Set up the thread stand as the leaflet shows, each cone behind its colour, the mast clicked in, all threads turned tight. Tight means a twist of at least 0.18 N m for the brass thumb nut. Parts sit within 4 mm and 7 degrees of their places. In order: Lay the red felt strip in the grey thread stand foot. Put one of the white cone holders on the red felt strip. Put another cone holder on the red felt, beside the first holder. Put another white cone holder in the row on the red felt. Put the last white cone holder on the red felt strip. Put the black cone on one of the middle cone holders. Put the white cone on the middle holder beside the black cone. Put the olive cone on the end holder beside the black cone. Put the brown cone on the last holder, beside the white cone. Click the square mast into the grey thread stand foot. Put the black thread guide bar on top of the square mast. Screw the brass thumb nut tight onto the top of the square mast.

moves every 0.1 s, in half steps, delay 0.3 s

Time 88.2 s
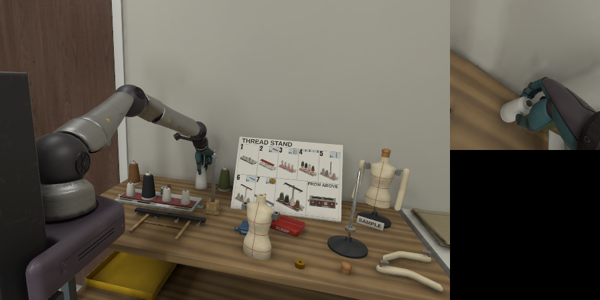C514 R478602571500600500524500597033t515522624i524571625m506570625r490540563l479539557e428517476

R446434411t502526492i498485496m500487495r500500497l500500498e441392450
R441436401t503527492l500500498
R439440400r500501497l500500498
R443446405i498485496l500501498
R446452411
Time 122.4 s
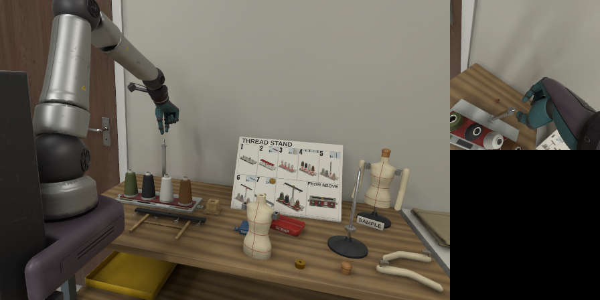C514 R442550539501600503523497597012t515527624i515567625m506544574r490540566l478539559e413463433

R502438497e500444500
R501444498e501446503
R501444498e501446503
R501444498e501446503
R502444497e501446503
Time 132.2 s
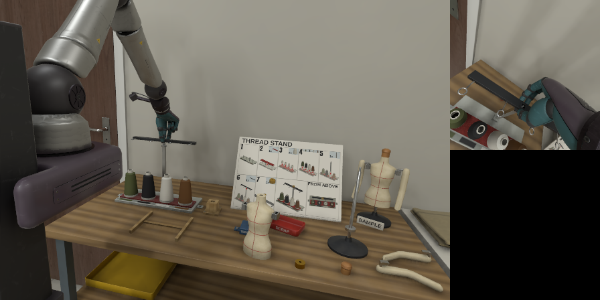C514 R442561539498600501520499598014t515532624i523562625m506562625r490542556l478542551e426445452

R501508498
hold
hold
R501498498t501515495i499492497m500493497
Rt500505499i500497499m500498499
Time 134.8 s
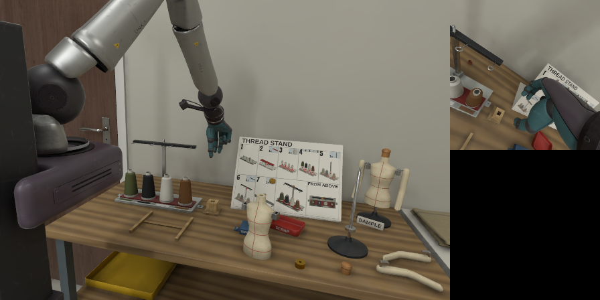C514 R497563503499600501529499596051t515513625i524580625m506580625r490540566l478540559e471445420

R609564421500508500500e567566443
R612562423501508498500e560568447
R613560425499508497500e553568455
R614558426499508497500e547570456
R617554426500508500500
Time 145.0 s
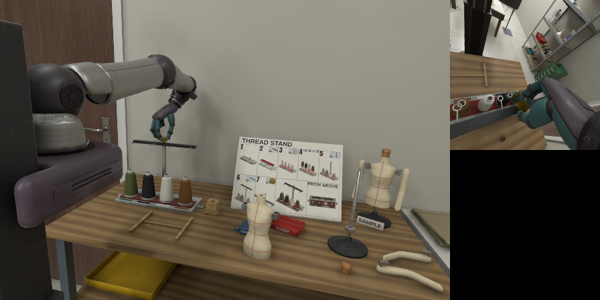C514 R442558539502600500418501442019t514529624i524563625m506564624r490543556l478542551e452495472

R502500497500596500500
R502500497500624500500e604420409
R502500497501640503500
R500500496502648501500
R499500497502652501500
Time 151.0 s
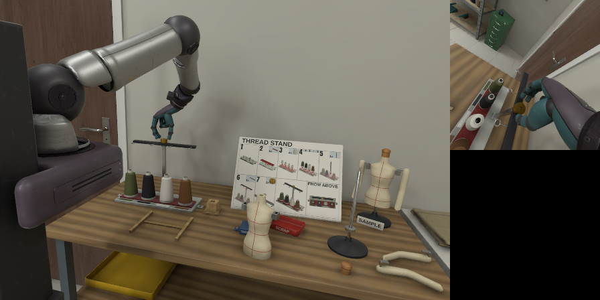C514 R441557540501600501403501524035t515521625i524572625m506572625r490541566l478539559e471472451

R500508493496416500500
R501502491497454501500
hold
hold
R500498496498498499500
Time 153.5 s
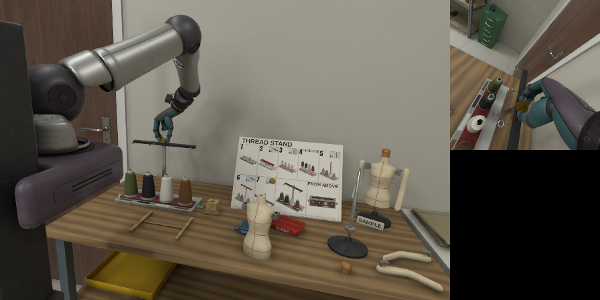C514 R442560539500600499414501551019t514529625i524563625m506563625r490541561l479540555e472472451

R501498498503614499500
R501498498503598499500r500501498l500501498
R503498499501590498500e299470535
R503498499501588498500
R502496501501586498500r500501499e288518531
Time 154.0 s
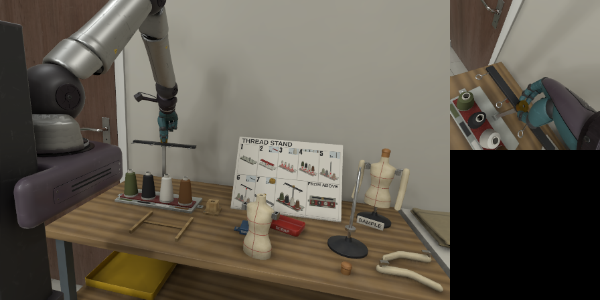C514 R441560539499600499491501600018t514530624i524563625m505564625r490541558l478541553e450448447

R500496500499588497500e290542527
R503498499499600497500
R503496499499612497500
R503494499500626496500t501524492r499501499e317628528
R500494500499636495500
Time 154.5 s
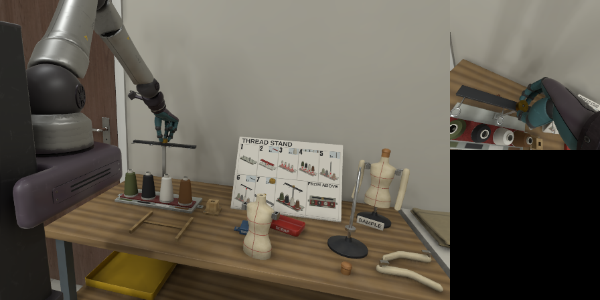C514 R442560539498600500550501587018t516530624i524564625m505563625r490542556l478542551e411447453

R500494500499644495500
R501494498498648496500t500526491m500491497
R499496497498650496500
R500496496497650498500
R499496495497640498500
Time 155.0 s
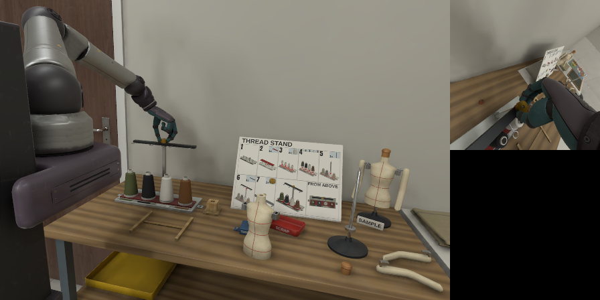C514 R442560539498600501599502514019t515528625i523562625m505562625r489543556l478542551e378469459

R500496493496626500500
R500496493496590500500t506526491m500489495
R500496493496552500500
R500496493497522501500
hold
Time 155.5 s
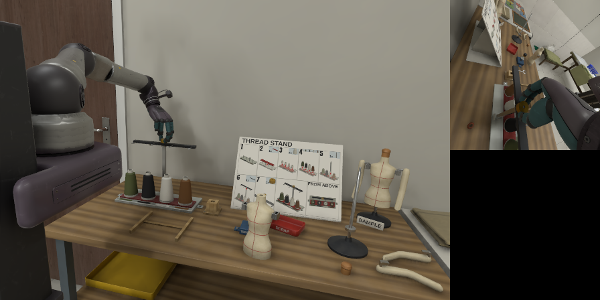C514 R442560540500600502567501426019t511529625i523562625m506563626r489543556l478542551e392489474

hold
hold
R500494496498500499500t504518495i499493498m500493497
R500494496498496499500t501504499i500498499m500498499
R500492496498472499500t500498500i500502500m500502500
R499490497500438500500t500497500i500504500m500504500
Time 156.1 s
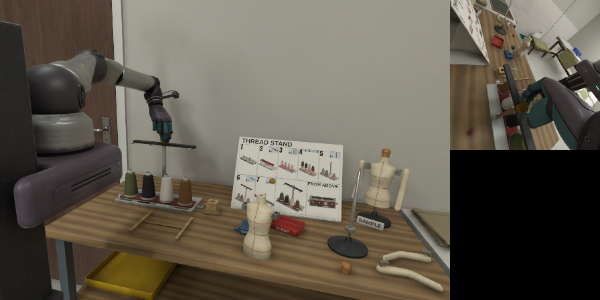C514 R442560539500600501554501416019t513528625i523562625m506563625r489543556l478542551e400493477

R497488498500400500500t501495499i500508500m500507500r500499501l500500501
R497488498498372499500t502494499i500508500m500508500r500498504l501498503e377428433
R498486496499356497500t502496499m500505500r500499503l501497504
R498486496499348497500t502499500r500499506l501498505
R498490496499346497500m501500500l500499504
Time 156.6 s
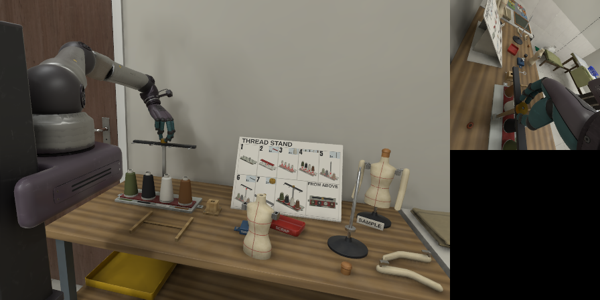C514 R443559540499600501579502439029t513523625i524567625m506568625r490542556l478542552e392488473

R498494496500346496500r500500502l500500503
R496498495500352496500t500501500r500500502
R495500497502360497500r500500502l501500502
R494498499501374498500
R495496501503390499500r500500502
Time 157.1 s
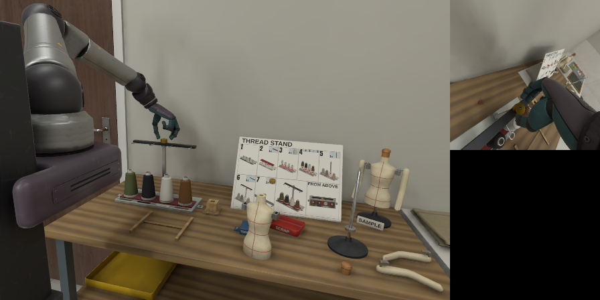C514 R443557539498600500593502537035t515521624i524571625m506572625r490541563l478539558e379467459

R495492501504402498500e695436471
R495490501503408499500r500499501e698462470
R496490502503408499500e700486466
R499490502503408502500e700508466
R501490503503408502500e693530467
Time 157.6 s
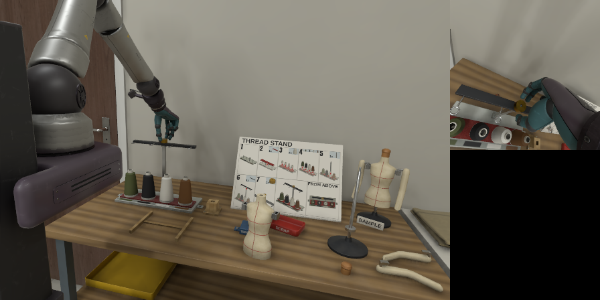C514 R442558539500600498538502593035t515521624i524571625m507572625r490541565l479539559e410446453

R501490503503394502500e692556468
R499490502503376502500
R502490501503360502500
R504490500502350504500
R507492500502348504500
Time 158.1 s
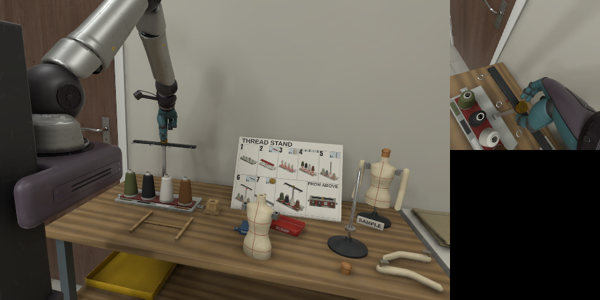C514 R441558539501600498473502596035t515521624i524571625m507572625r490540566l479539559e447447447

R507496497502346504500
R507502497501346503500
R505508496499346502500
R503512495497356501500
R502512492497372501500
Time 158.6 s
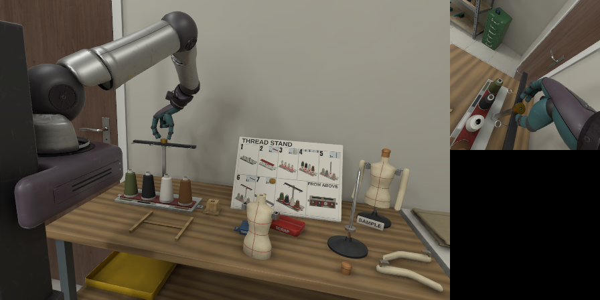C514 R441557539501600501404501527035t515521624i524571625m507572625r490540566l479539559e469470451

R501508491497406501500
hold
R502500492497476501500
R501500494
hold
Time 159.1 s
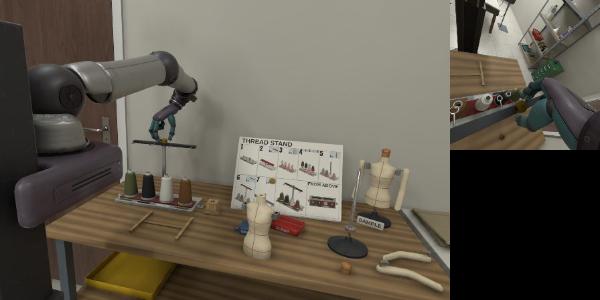C514 R441559539500600501418501443035t515521624i524571625m507572625r490540566l479539559e455492470

hold
Rt500505500i500497500m500495500
R502498497500502500500
R502498497500504500500i500497500m500495500
Rt500504500i500497500m500495500
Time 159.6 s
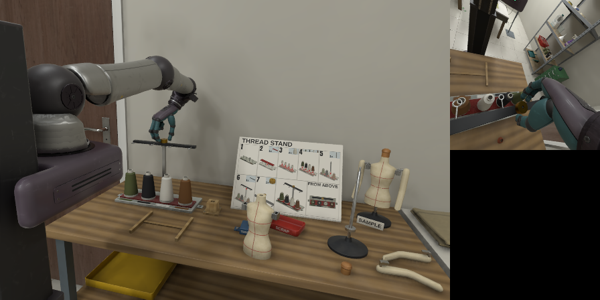C514 R441559539500600500421500438035t515521624i524571625m507572625r490540566l479539559e451496472

R499498497500504500500t500504500i500497501m500495500
R499498497500510500500t500504500i500497501m500495500
R499498497500532500500t500499500i500496500m500500499
R500500496500560500500i500494500
R500498496500596500500i500494500
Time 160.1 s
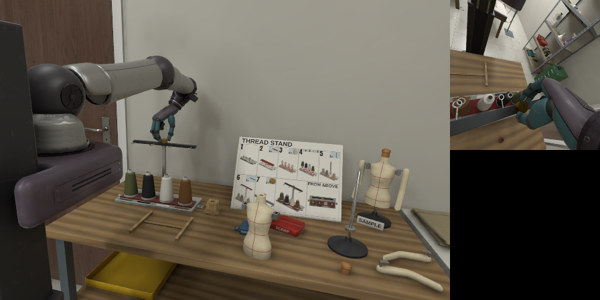C514 R442559539500600500420500440024t515527625i524566625m507565626r490540566l479539559e451496472

R499498497500624500500t501511498i499496499m499494499
R501496498502642501500t502521494i499493497m499490497r500500497l500500498
R501498498502650501500t503526491i498489495m499487495l501500497
R499496497502652501500t503524492r500500497
R499496497502652501500i498488495m500488495r500500497l501501497
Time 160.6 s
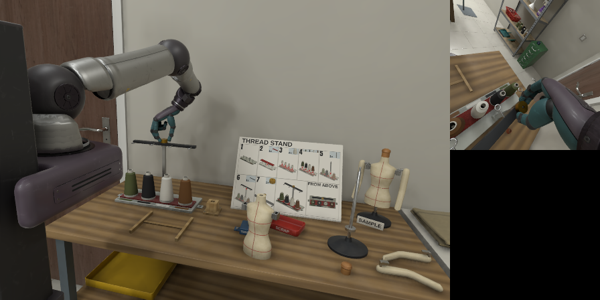C514 R441560539501600500401501490021t514527624i524563626m506564625r490540566l479539559e463485463

R499498497502652501500i498488496
R501498498502650501500t503524492i498489496r500500497l500500498
R502498497503634499500r500501497l500500498
R502498497503616499500
R504498498503602499500t505524492m499487495r500501497l500501498
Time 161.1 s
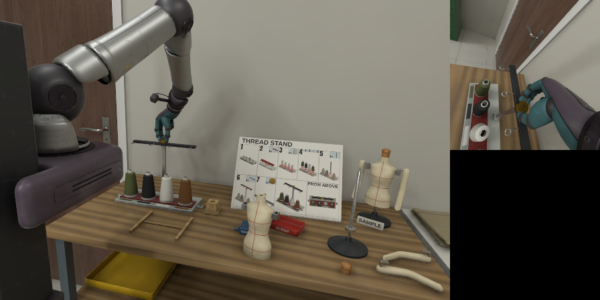C514 R441560539500600499442501581019t514528624i524562625m506563625r490540561l479540555e467461447

R503498499501594498500e296472536
R503496499501588498500
R503496499499586497500r500501499l500501499e288520531
R503496499499590497500
R503496499499600497500e280578524
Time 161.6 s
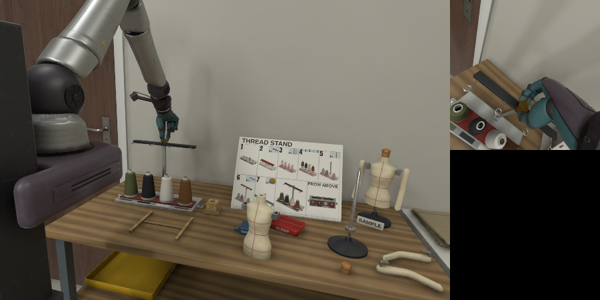C514 R441560539499600499516501599018t514529624i525562625m506563625r490541557l478540552e434445450

R501494498500610496500i497488496r500501499l500501499
R501494498500622496500
R501494498500634496500
R500494500500644496500
R501494498498650496500
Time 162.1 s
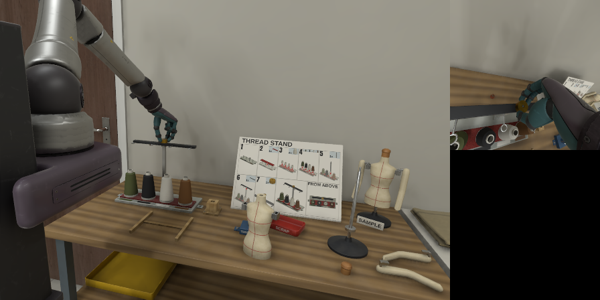C514 R442560539498600500575502566018t516528624i524563625m506562625r490542556l478542551e393454456

R499494497498650496500
R499496497497650498500
R499496495497640498500i498490497m500489495
R499496495496626500500
R499494495496592500500
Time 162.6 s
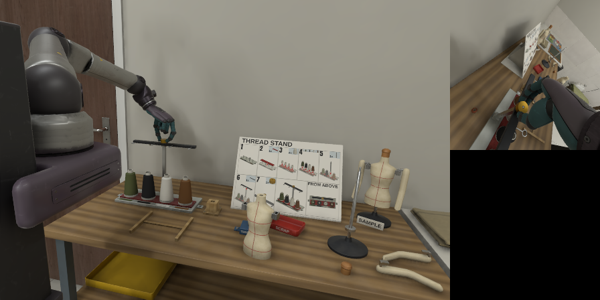C514 R442560539499600501596502473019t514528624i524561625m505562625r490542556l478542551e378481465

hold
R499494495497522501500
hold
hold
hold
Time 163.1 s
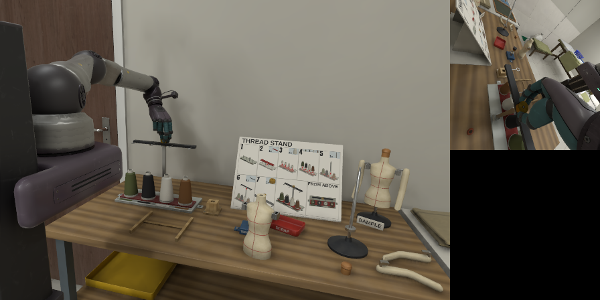C514 R442560539500600501556500417019t513528624i523562625m506563625r490542556l478542551e398494476

R500494496500500500500t503517496i499493498m500492497
R500494496500496500500t501504499i500498499m500498499
R499492497498472499500t500499500i500502500m500502500
R499490497498438499500t500497500i500504500m500504500
R498488499498400499500t501495500i500508500m500507500r500500501l500500501
R497486498500372500500t501494500i500508500m500508500r500500503l501498504e374430434
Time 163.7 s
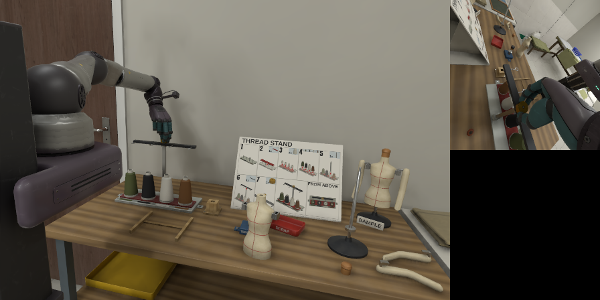C514 R442560539500600501554501416020t513527625i524562625m506563625r490542556l478542551e399494477

R498486496498356499500t501496500r500499504l500499503
R498486496499348497500t501499500m501502500r500498507l500499504
R498490496500346496500t501501500r500499504
R498494496500346496500r500500504l501498504
R496500495499354497500r500500502
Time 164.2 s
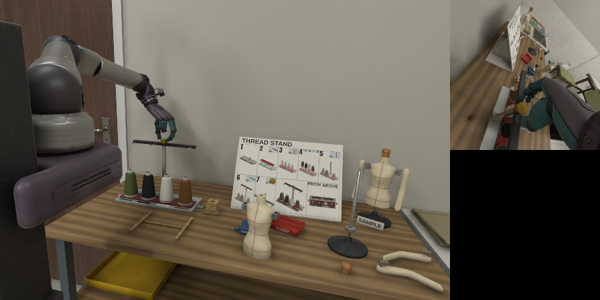C514 R442558540498600501594502465036t514520625i524571625m506572625r490542559l478541554e381483468

R498500496501362498500l501499503
R497500498501374498500r500500502
R496494500504386498500r500500502
R493492500504398498500l500500501e704430471
R495490501504404500500e706458468
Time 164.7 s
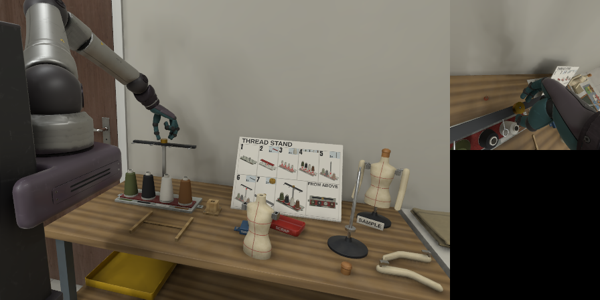C514 R442558539499600498579502561035t515521625i524571625m507572625r490541564l479539558e386458456

R496490502504406500500e706484468
R499488502504406500500e702506467
R499488502503404502500
R499490502503390502500
R501490503502372504500
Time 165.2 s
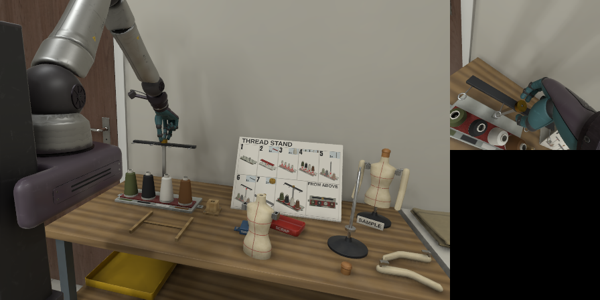C514 R441559539500600498519502598035t515521625i524571625m507572625r490541566l479539560e425444451

R503490502502356504500
R506490501502350504500
R507494497502346504500
R507498497501346503500
R506504494501346503500
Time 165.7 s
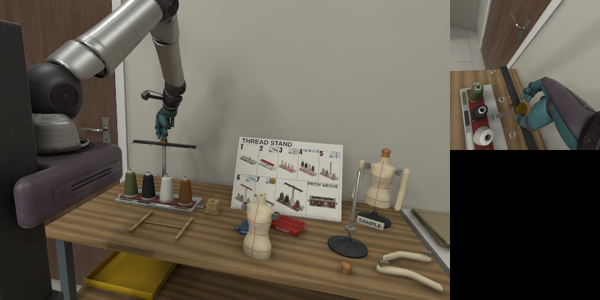C514 R440558539501600499444502582035t515521625i524571625m507572625r490541566l479539560e460455447

R506508494499348502500
R504512493499360502500
R501512494497378501500
R500508493497414501500
hold
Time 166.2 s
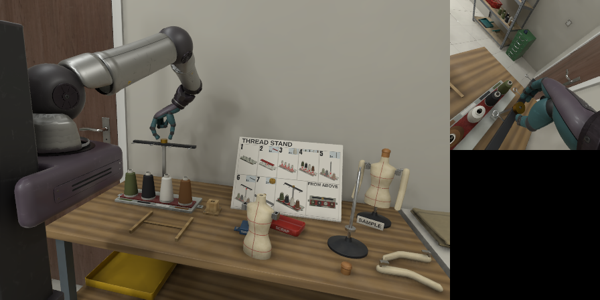C514 R441558540501600501400501491035t515521625i524571625m507572625r490541566l479539560e464480461

hold
hold
hold
hold
Rt500506500i500496500m500495500
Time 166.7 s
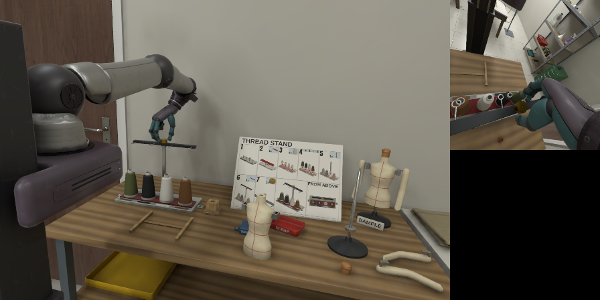C514 R441559539500600500421500439035t515521625i524571625m507572625r490541566l479539560e451495472

R500500496500502500500
Ri500496500m500495500
R500498496500504500500t500505500i500495500m500495500
R500498496500504500500t500500499m500495500
R500498496500510500500i500495500m500495500
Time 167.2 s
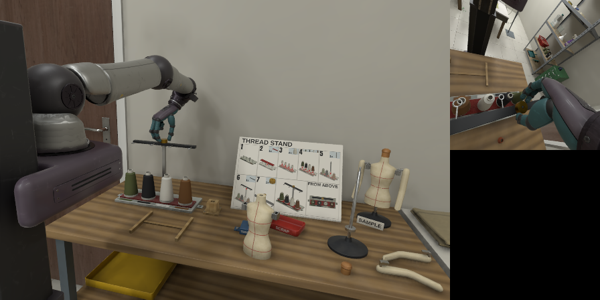C514 R442559539500600500421500439028t515525625i524569625m507568625r490541566l479539560e450495473

R500498496500532500500i500495500m500500499
R501498498500562500500i500495500
R501498498500596500500t501504500i500499500m500497499
R501498498500624500500t501513498i499495498m499492498r500500498l500500498
R501498498502640501500t502521494i498491496m499488496r500500497l501500497
